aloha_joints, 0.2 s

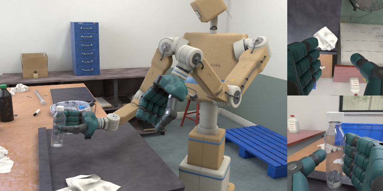R joints 1 24 86 98 33 15, 607 -555 172, 83 -54 11, -54 -84 1, 39, tips 0 -35 179, 43 30 183, 14 30 183, -14 30 183, -43 30 183. L joints 58 -6 78 16 -103 -103, 676 -50 302, 35 -35 -87, 66 75 -3, 74, tips 0 51 180, 43 -48 183, 14 -48 183, -14 -48 183, -43 -48 183. Torso joints 591. Camera 1628 357 660, -87 -42 -25, -43 90 1
[1.017, -0.106, 1.354, 0.282, -1.803, -1.794, 0.47, 0.000, 0.051, 0.180, 0.043, -0.048, 0.183, 0.014, -0.048, 0.183, -0.014, -0.048, 0.183, -0.043, -0.048, 0.183, 0.012, 0.427, 1.508, 1.705, 0.576, 0.262, 0.25, 0.000, -0.035, 0.179, 0.043, 0.030, 0.183, 0.014, 0.030, 0.183, -0.014, 0.030, 0.183, -0.043, 0.030, 0.183, 0.591]

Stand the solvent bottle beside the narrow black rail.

[1.018, -0.105, 1.352, 0.283, -1.802, -1.794, 0.48, 0.000, 0.052, 0.180, 0.043, -0.049, 0.183, 0.014, -0.049, 0.183, -0.014, -0.049, 0.183, -0.043, -0.049, 0.183, -0.003, 0.427, 1.468, 1.775, 0.563, 0.246, 0.15, 0.000, -0.008, 0.170, 0.043, 0.020, 0.180, 0.014, 0.020, 0.180, -0.014, 0.020, 0.180, -0.043, 0.020, 0.180, 0.591]
